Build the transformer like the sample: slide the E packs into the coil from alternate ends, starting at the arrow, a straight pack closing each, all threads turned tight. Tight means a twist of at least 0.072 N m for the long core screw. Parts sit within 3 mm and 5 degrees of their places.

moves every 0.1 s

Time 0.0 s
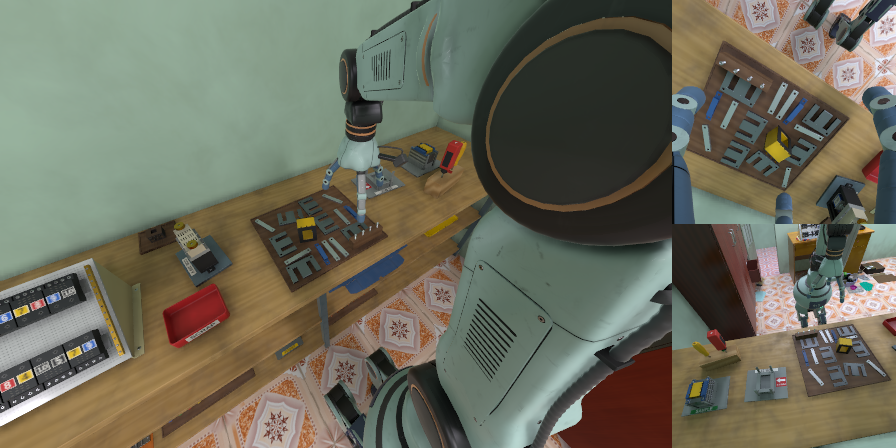C547 R511592360500600499419499442142t500418647i571541647m429541647e533512279

hold
R500498500
R500492500e500493500
R500485500e500485500
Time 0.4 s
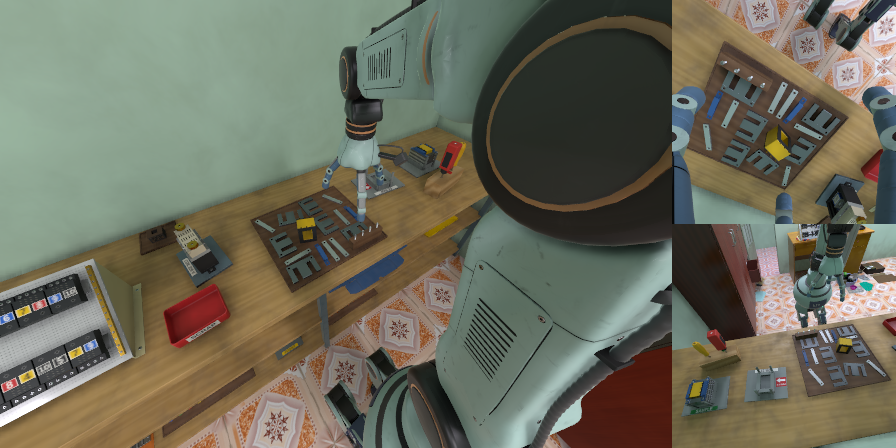C547 R511591360500600499419499442142t500418647i571541647m429541647e533513279

R499479501e501480500
R499475501e501479499
R500475500e501479499
R500478500e501479500
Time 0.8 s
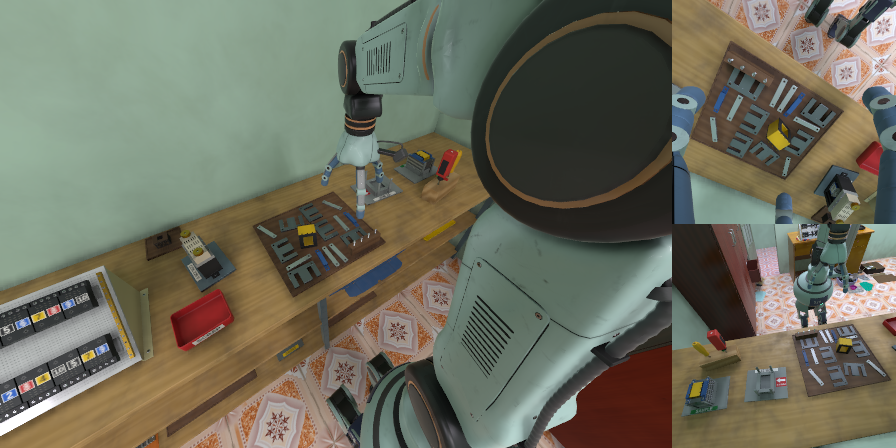C547 R510590360500600499419499442142t500418647i571541647m429541647e533513279

R500478500500500500500e500479500
R500479501e500478500
R500479501e500477500
R499478501e500476500
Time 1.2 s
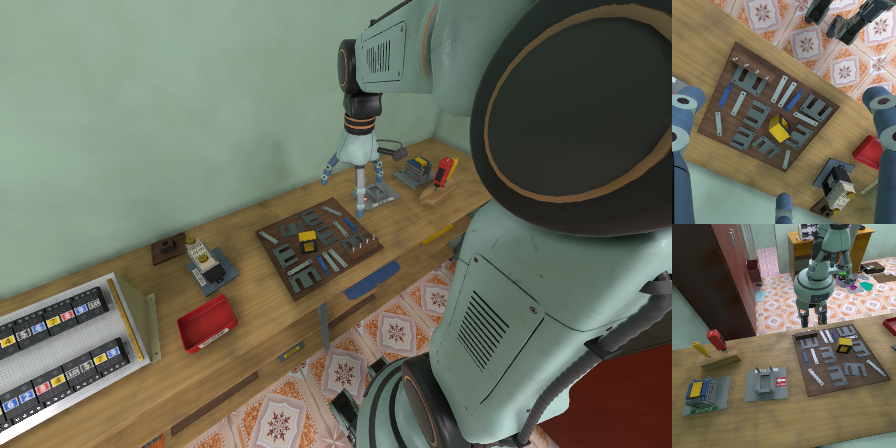C547 R510589361499600500419499442142t500418647i571541647m429541647e532513279

R499478500e501475500
R500480500500500500500e501475500
R500481500e501475500
R500485500e500476502
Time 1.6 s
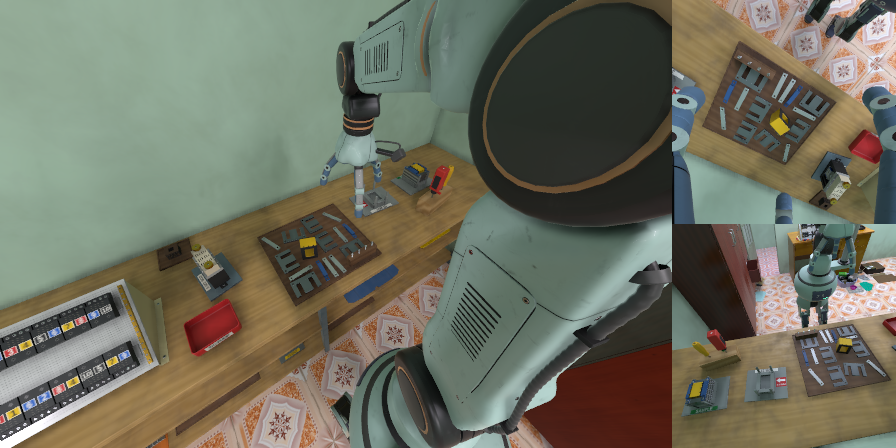C547 R509591362499600500419499442142t500418647i571541647m429541647e532512280

R501493500e500481502
R501499499
hold
hold
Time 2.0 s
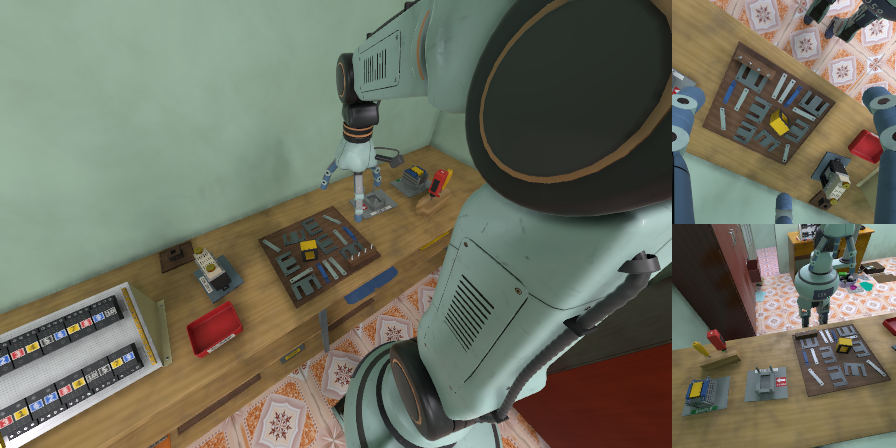C547 R510594361500600499419499442142t500418647i571541647m429541647e532511281

R501497498500500500500
hold
hold
B501497500
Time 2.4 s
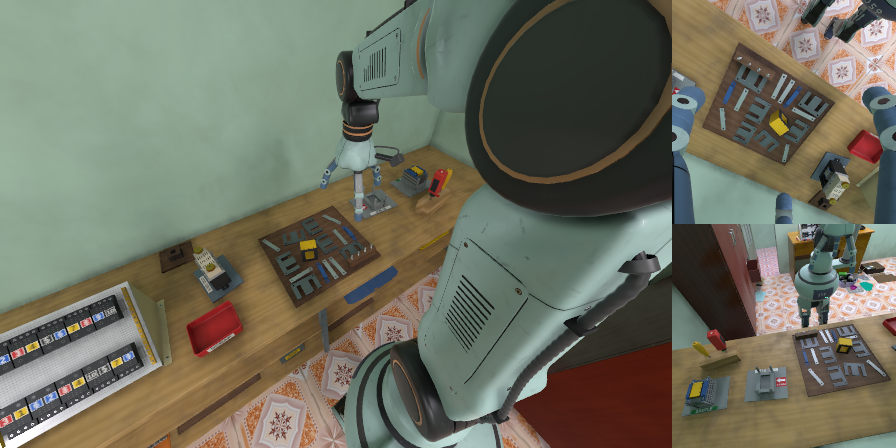C547 R510593361500600499419499442142t500418647i571541647m429541647e532511281

B502493499
B503489499
B503486499
B504482499
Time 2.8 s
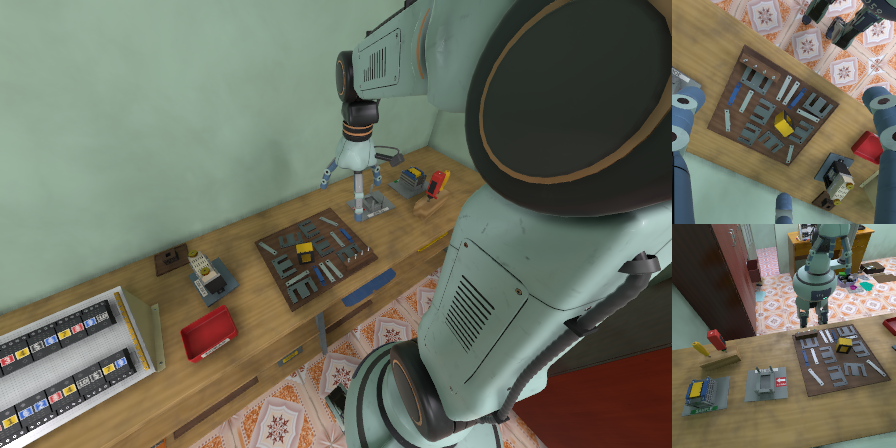C547 R510593361500600499419499442142t500418647i571541647m429541647e532511280

B505478498
R501499501 B506474497
B507472497
B508469498
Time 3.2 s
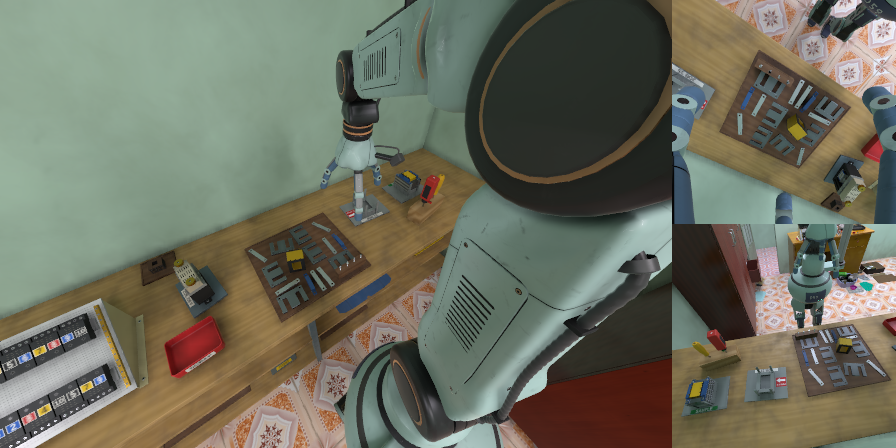C547 R510593362500600499419499442142t500418647i571541647m429541647e531511280

B508467498
B508465497
B508464496
B509462496
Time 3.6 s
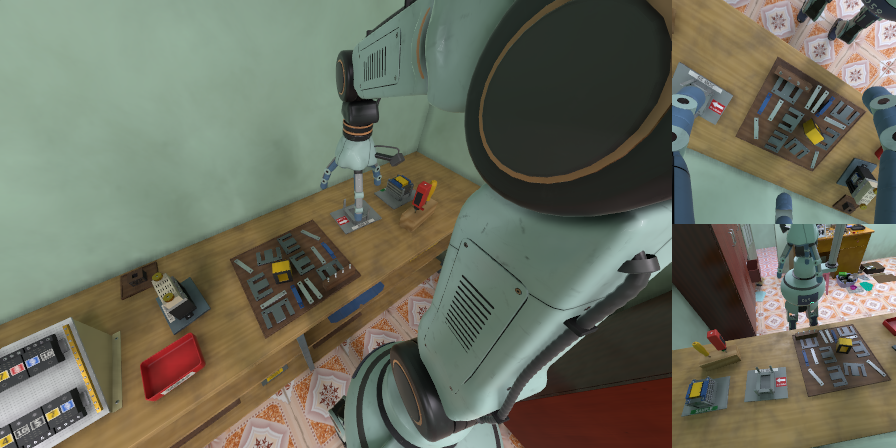C547 R510593362500600499419499442142t500418647i571541647m429541647e531511280

B509461497
B509461497
B509461497
B509463497
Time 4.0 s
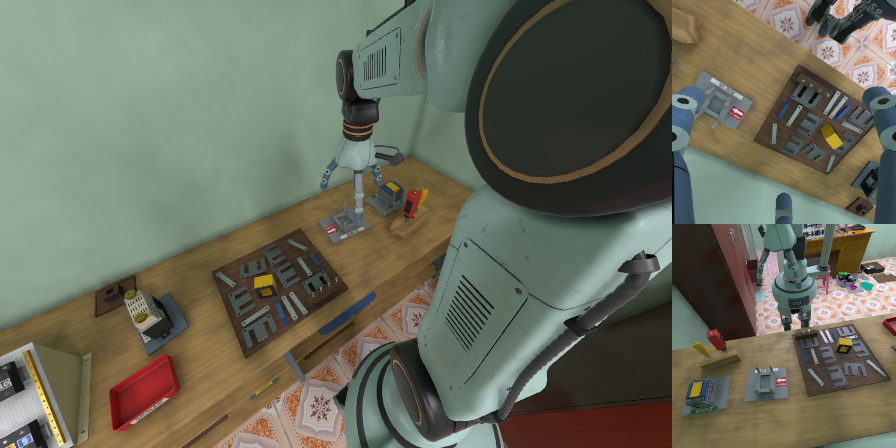C547 R510593362500600499419499442142t500418647i571541647m429541647e531511279

B509464497
B508465497
B508467497
B507470497
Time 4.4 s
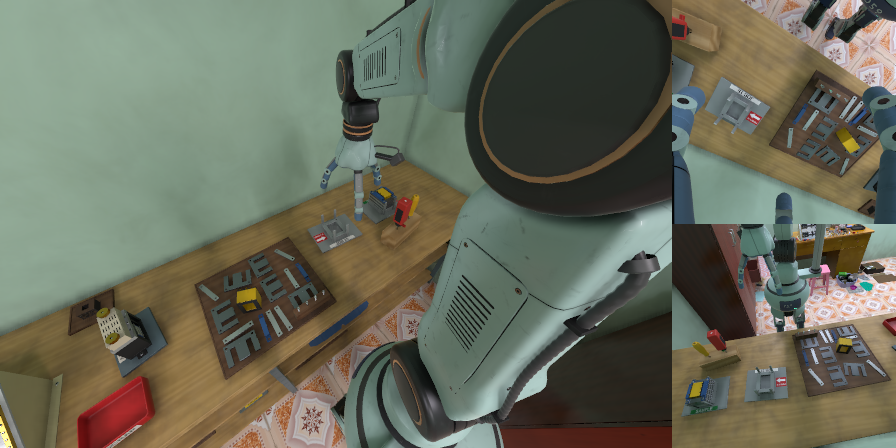C547 R509593361500600499419499442142t500418647i571541647m429541647e531511280

B507472497
B506475498
B505478498
B504481498
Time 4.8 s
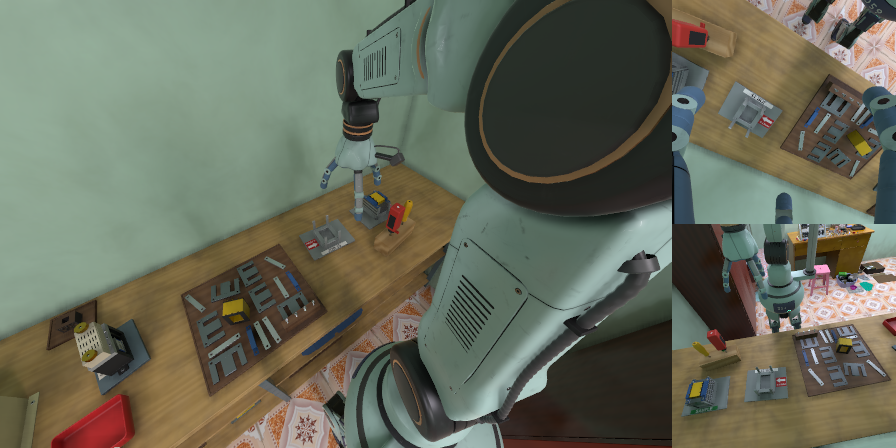C547 R510593361500600499419499442142t500418647i571541647m429541647e531511280

B503485499
B503490499
B502494499
hold
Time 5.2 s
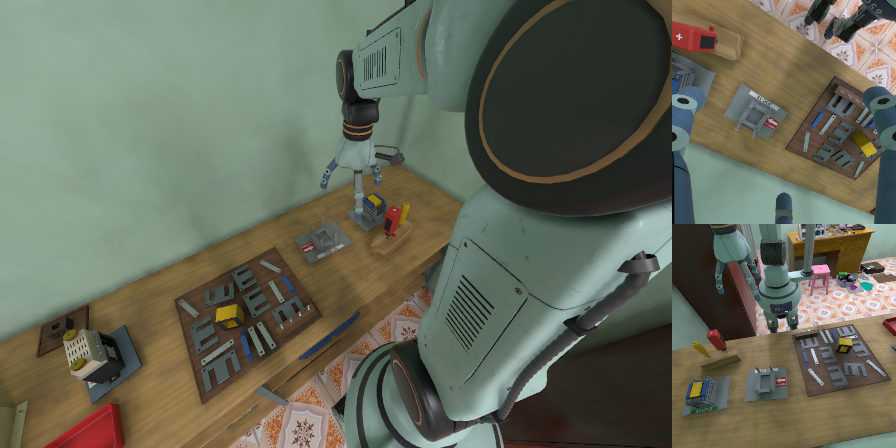C547 R510593361500600499419499442142t500418647i571541647m429541647e532511281

hold
hold
R496503498500499500500t500512500i490494500m510494500
R490508496500498500500
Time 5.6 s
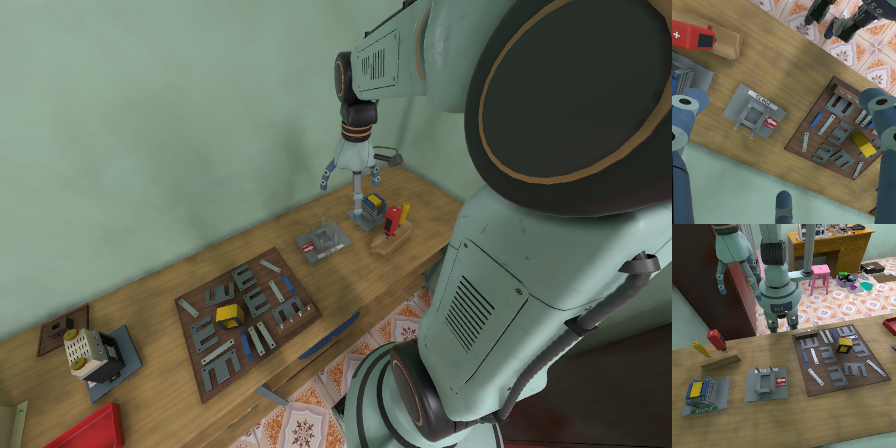C547 R508594361500600499419499441134t500425647i565537647m435537647e532511281

R476518490500495500500t500510499i491495499m509495499
R462527483500493500500t500507499i491495499m509495499
R452534479500491500500t500506500i490495500m510495500
R449537477500490501500t500506500i490494500m510494500
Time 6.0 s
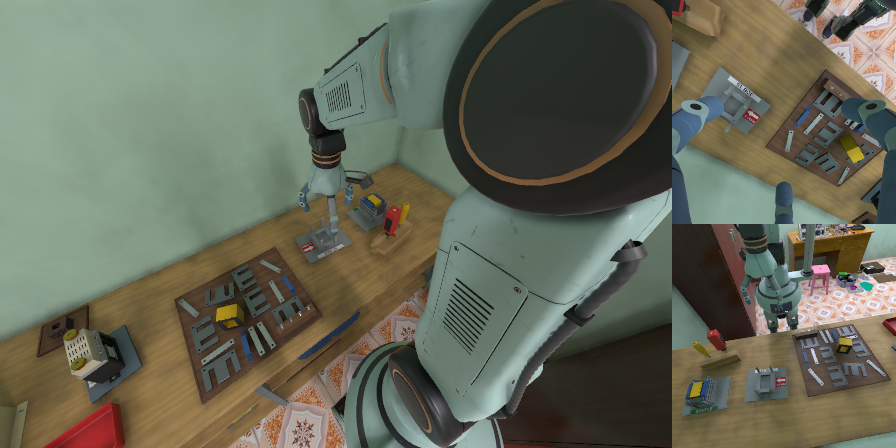C547 R492606354501600499426500432110t500435647i553531647m447531647e530511283

R448539476500489501500t500506500i495497500m505497500
R447539476500489501500t500507500i496497500m504497500
R446539475500489501500t500508500i497498500m503498500
R446539476500489501500t500500501i494496500m506496500
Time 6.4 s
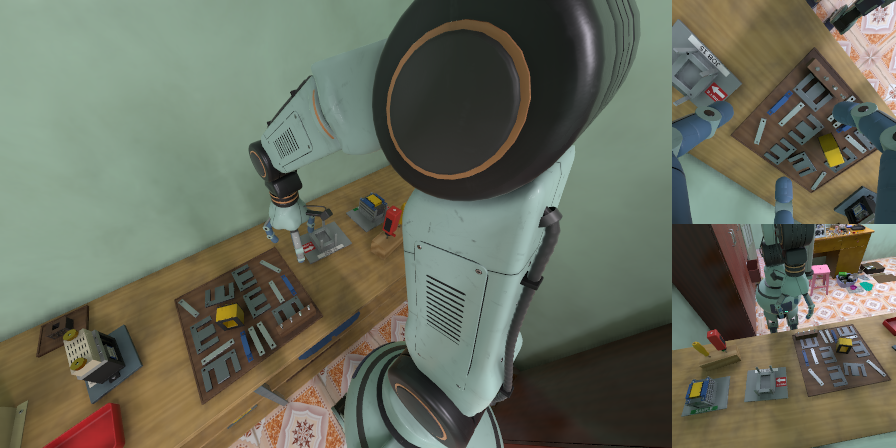C547 R470623343501600500438500421095t500444647i548527647m452527647e521514289

R446540475500489501500t500509500i481489498m519489498
R447539476500490501500t500502500i499500500m501500500
R447539476500490502500i505503500m495503500
R447539476500489502500
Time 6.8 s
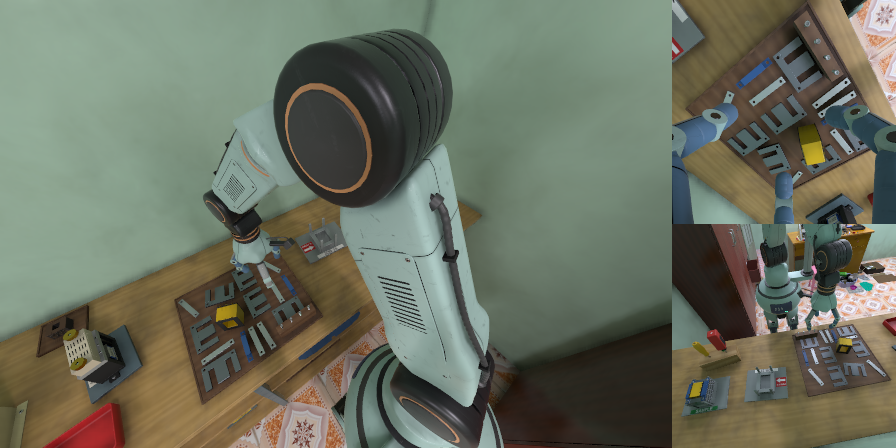C547 R447640333501600500451500413088t500446647i544525647m456525647e504521295

R447539476500489501500
R447539476500490501500
R447540476500490501500
R448539477500490501500
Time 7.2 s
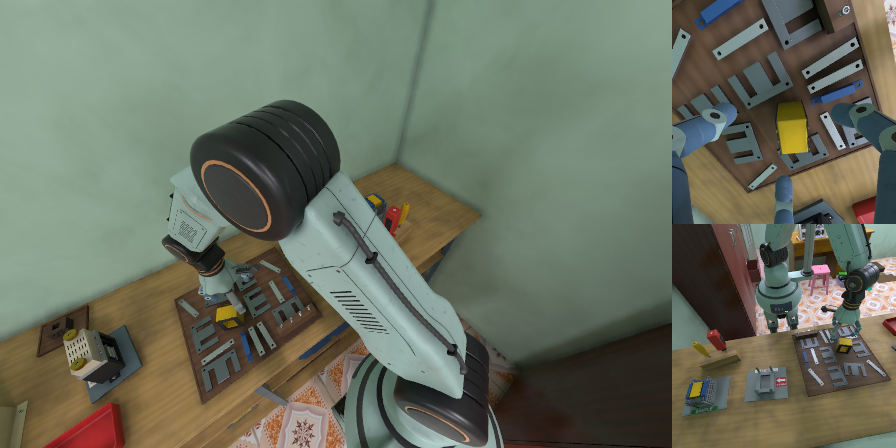C547 R424657323501600500465500406092t500446647i547527646m453527646e484533297

R455534480500491501500
R464527483500492501500
R478516490
R490507496500498501500
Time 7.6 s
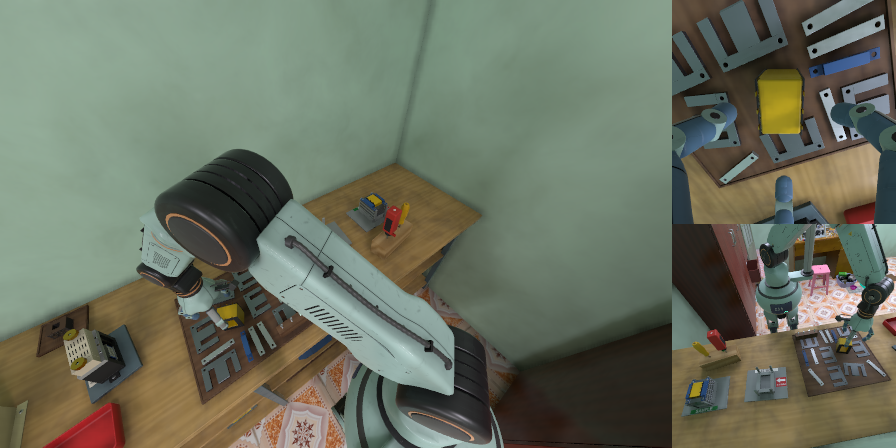C547 R412666317501600500474500403092t500446647i547527646m453527646e471545296

R497502499
hold
hold
R501501502t500512500i489494500m511494500
R501503503500500501500
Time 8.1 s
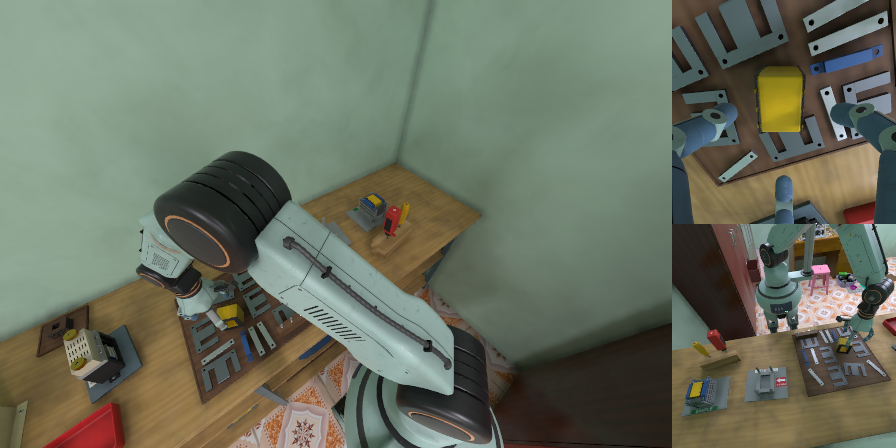C547 R411667317500600500475500403088t500448647i545526646m455526646e471545296

R502507503t500511500i489494500m511494500
R502510502t500512500i490494500m510494500
R501513502t500512500i490494500m510494500
R501513501t500513500i490494500m510494500
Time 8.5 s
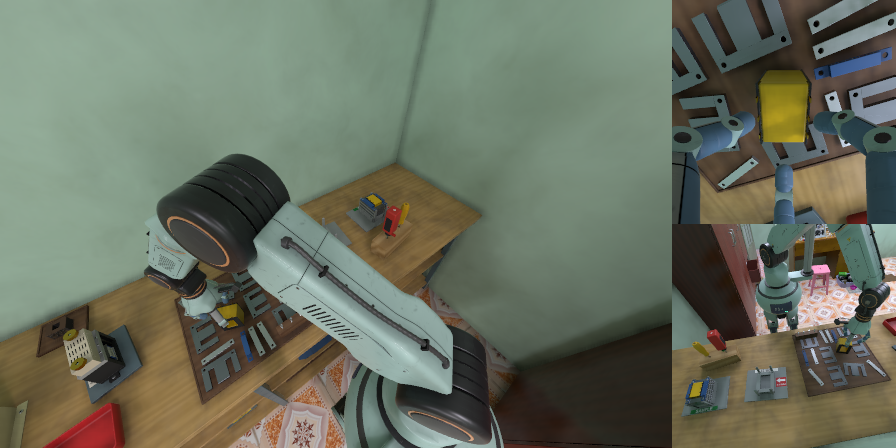C547 R412671318500600500475500403056t500465647i531518647m469518647e469547297

R500511501t500513500i490494500m510494500
R500509500t500503499i497497499m502499499
R500508499t500508496i489491495m507496496
R500506499t500514494i482486492m512493494
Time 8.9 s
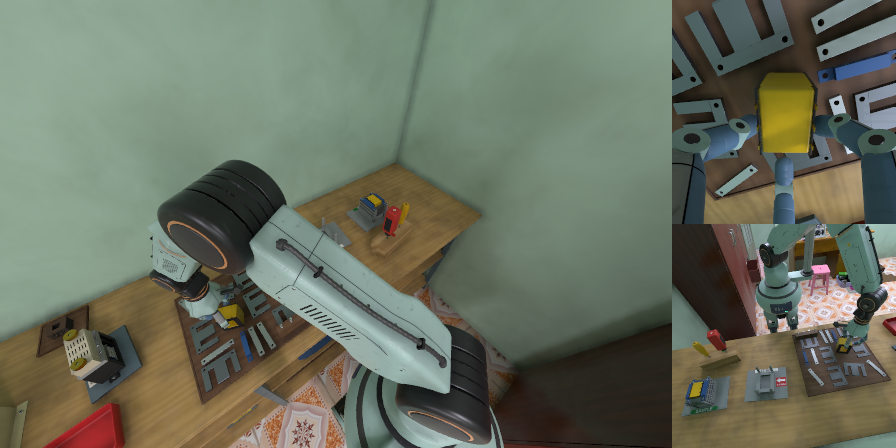C547 R412674318500600500475500403046t500468647i528519647m477513645e468549298

Rt500516494i481485492m514492494
R500503500i483485493m509495496
Ri484484493m505497498
Ri485483493m505498498
hold
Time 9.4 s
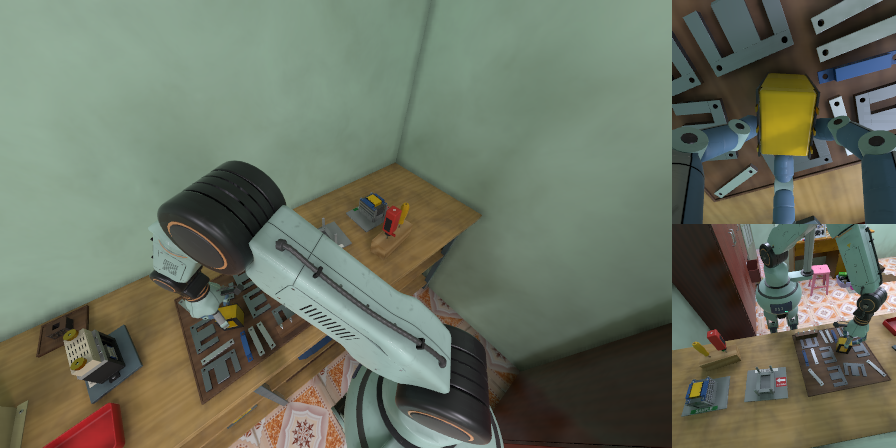C547 R412674318500600500475500403039t500469646i526519646m484509642e468549298

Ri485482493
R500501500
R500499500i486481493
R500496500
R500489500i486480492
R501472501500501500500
